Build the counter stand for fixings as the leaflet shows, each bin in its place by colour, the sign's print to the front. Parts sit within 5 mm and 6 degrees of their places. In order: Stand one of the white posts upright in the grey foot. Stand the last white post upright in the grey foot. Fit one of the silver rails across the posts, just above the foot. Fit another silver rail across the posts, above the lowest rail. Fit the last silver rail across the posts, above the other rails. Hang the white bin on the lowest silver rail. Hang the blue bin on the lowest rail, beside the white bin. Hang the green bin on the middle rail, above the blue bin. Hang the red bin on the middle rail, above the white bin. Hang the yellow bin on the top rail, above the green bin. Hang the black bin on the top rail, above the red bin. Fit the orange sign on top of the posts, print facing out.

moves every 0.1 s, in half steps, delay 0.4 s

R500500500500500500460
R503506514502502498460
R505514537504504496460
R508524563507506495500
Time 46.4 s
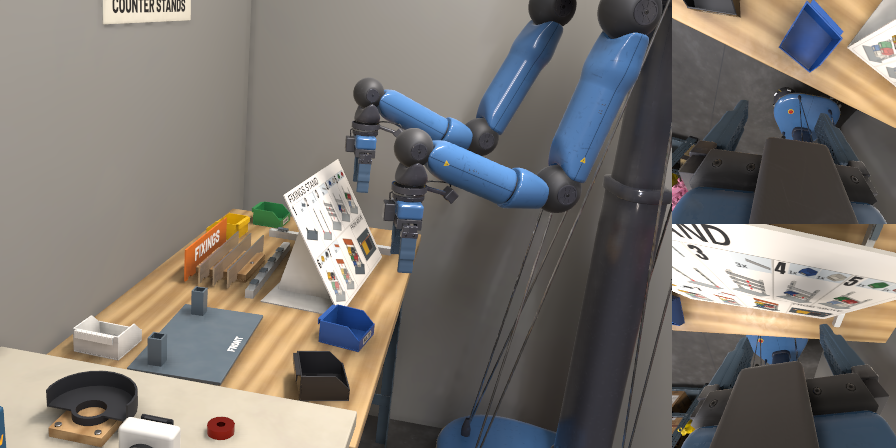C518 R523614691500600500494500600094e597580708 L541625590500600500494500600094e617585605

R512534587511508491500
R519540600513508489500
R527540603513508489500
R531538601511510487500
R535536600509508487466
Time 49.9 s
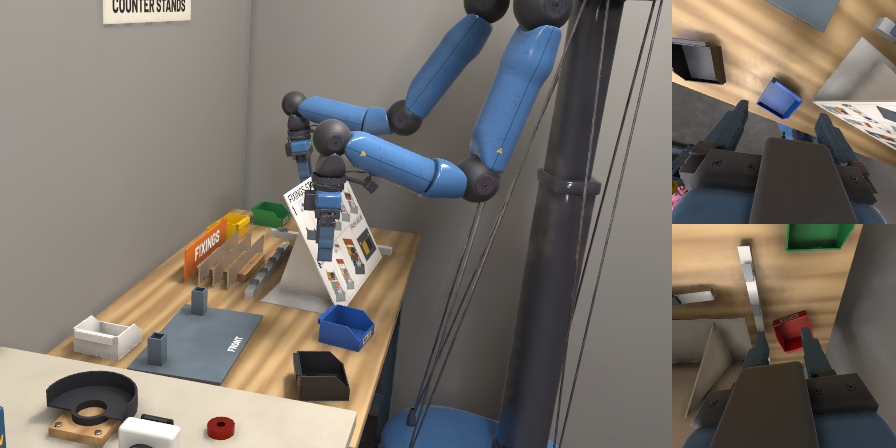C518 R487634764522598500509498600046e552576739 L500626598500600500494500600094e579585613

B510498500
B505499500
hold
hold
hold
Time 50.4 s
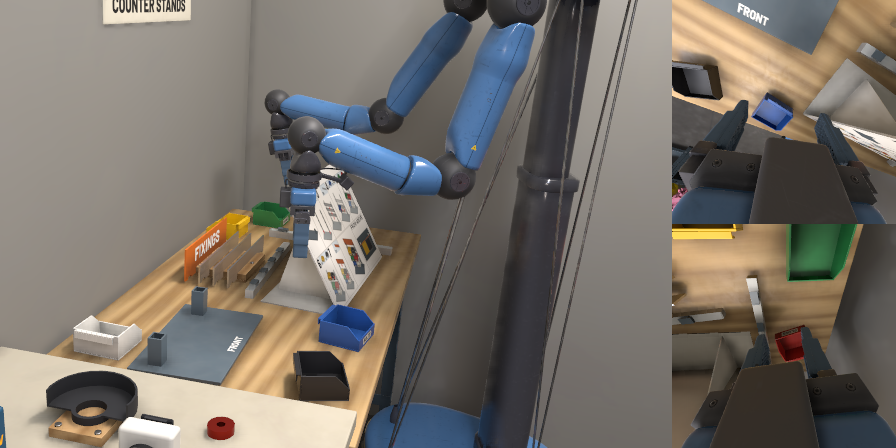C518 R475634767522598500509498600046e538576741 L489626601500600500494500600094e565585616

hold
hold
hold
R500506500 L500506500
R502516500e500518500 L502516500e500518500
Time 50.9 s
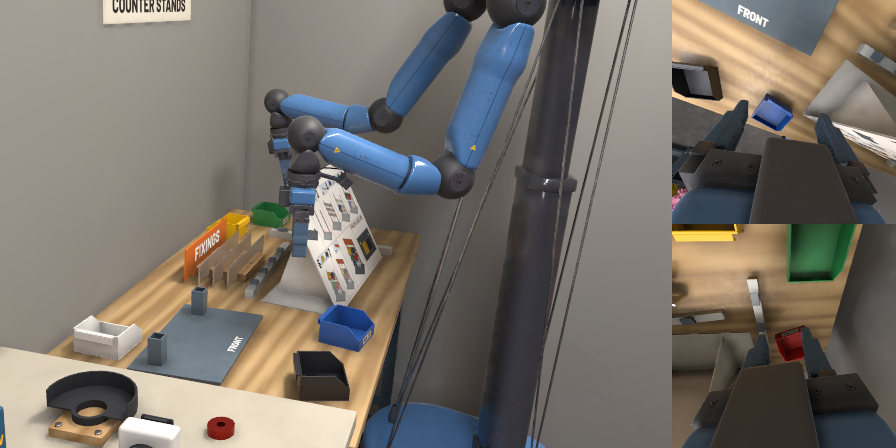C518 R476634766522598500509498600046e538576741 L489625601500600500494500600094e565585616

R502526500e500532500 L502526500e500532500
R500526500e500530500 L500526500e498530500
R498514500e500516500 L498514500e498516500
hold
hold
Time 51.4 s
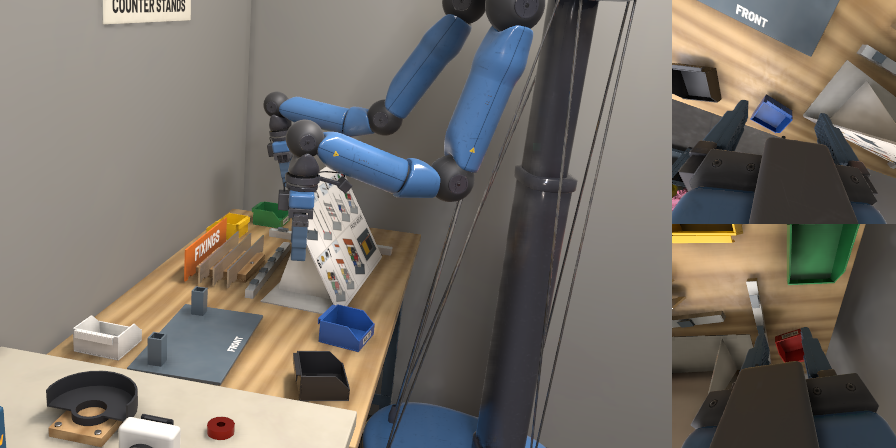C518 R475637767522598500509498600046e538577741 L489628601500600500494500600094e565586616

R502498500
hold
R502500498
R507518487499504494500
R517538469497510488500
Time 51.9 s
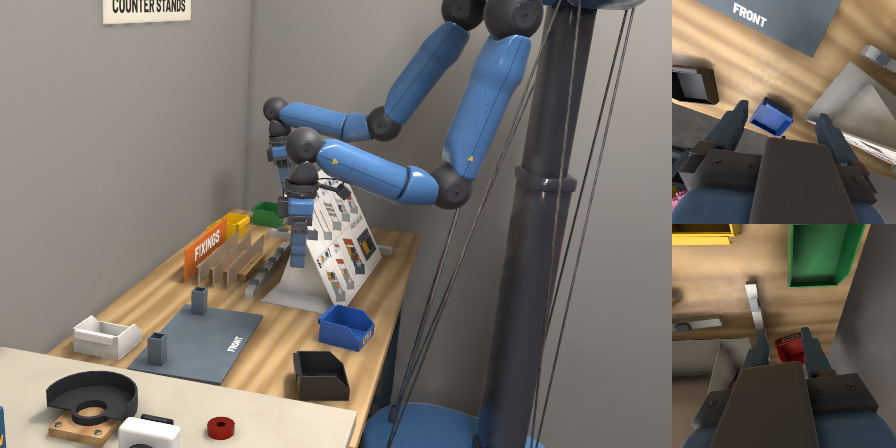C518 R475639767522598500509498600046e538582741 L489631601500600500494500600094e565591616

R525558450496514482500
R532574437494518477500
R531566443494516479500
R524548458495512486500
R512526477497506492500
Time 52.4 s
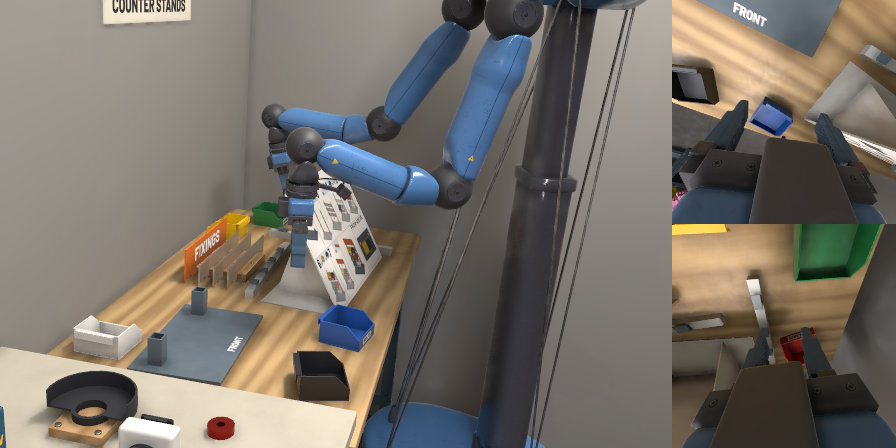C518 R479647760530595496515499599046e537581740 L489631601500600500494500600094e565591616

R505508492498502498500
hold
hold
R502516500
R506532499
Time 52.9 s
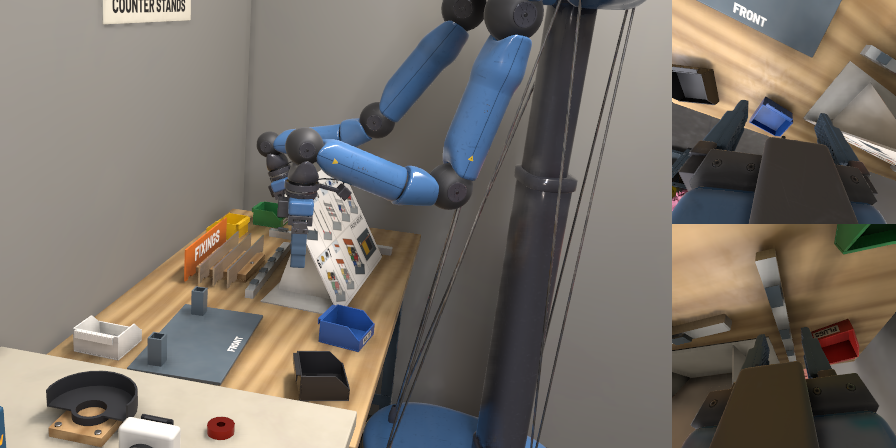C518 R484659750541590490524500597046e533579739 L489631601500600500494500600094e565591616

R508540497
R508542497500500502492
R506534499
R504526500
R502514500
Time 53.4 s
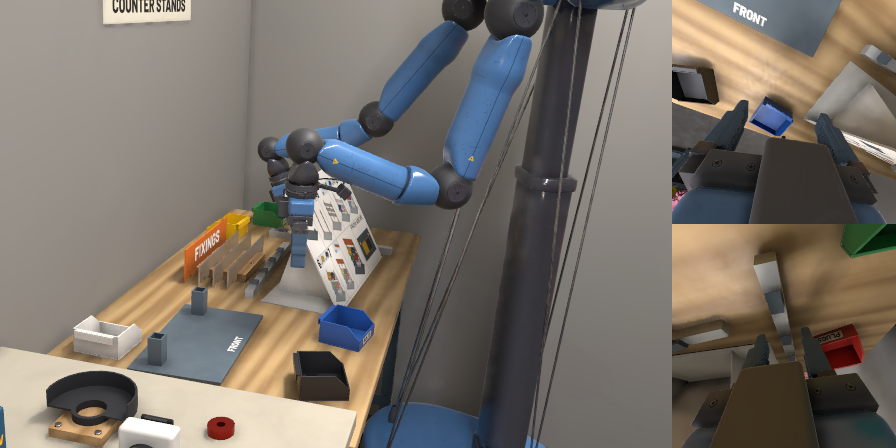C518 R485665750541591490525500597046e532578739 L489631601500600500494500600094e565591616

hold
hold
R502500500500500500462
hold
hold
